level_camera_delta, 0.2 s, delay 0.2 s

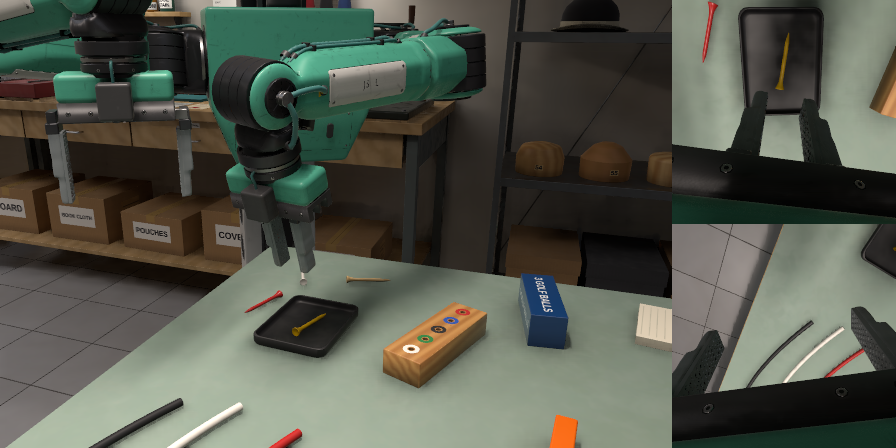R -224 164 612, 0 100 0, 97 0 26, 110. L -50 264 661, 15 96 22, 84 -1 -55, 28. Camera 377, 0 32 95, 100 0 0

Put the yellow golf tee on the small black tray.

R499500500 L498493499498500502500
